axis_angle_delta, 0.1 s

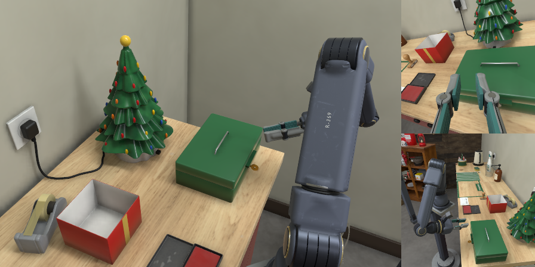R 446 -115 1088, 35 89 -30, 87 -43 -26, 22. Camera -155 320 1659, 72 -30 -63, -35 -93 3

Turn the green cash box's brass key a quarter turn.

position: -0.4 -2.2 -5.7; rotation: 0.32 -0.77 -0.56 12.6
